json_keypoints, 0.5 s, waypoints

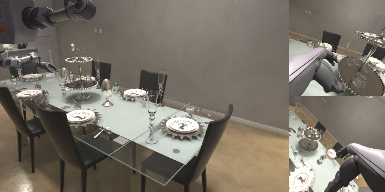R 216 -313 809, 0 0 -100, 100 0 0, 96, tips 15 -12 123, 26 105 124, 5 106 125, -16 106 122, -40 102 103. L 581 266 286, 17 -72 -67, -97 -23 0, 66, tips 15 -6 125, 24 -87 125, 5 -87 125, -11 -40 66, -27 -38 59. Base. Camera -1013 -1297 791, 87 34 -35, 36 -93 0
{"right": {"points": [216.3, -313.2, 929.4, 158.3, -313.1, 809.4, 274.3, -313.0, 809.3], "thumb": [15.0, -12.0, 123.1], "index": [25.9, 105.4, 124.4], "middle": [5.0, 106.3, 125.3], "ring": [-16.1, 106.2, 121.7], "little": [-39.7, 102.0, 103.2]}, "left": {"points": [560.6, 352.5, 366.7, 538.8, 256.0, 286.4, 622.4, 275.4, 286.2], "thumb": [14.8, -6.4, 124.6], "index": [24.2, -87.4, 125.4], "middle": [5.0, -87.1, 125.3], "ring": [-11.3, -40.1, 65.9], "little": [-27.1, -37.9, 59.0]}, "base": [0.0, 0.0, 0.000]}

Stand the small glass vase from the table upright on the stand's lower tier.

{"right": {"points": [216.3, -313.2, 929.3, 158.2, -313.2, 809.3, 274.2, -313.2, 809.3]}, "left": {"points": [529.9, 437.7, 351.8, 507.9, 340.9, 271.8, 592.0, 360.4, 271.6], "thumb": [14.8, -6.1, 124.5], "index": [23.8, -87.7, 125.4], "middle": [5.0, -87.3, 125.3], "ring": [-11.4, -40.3, 65.8], "little": [-27.3, -37.8, 58.4]}}
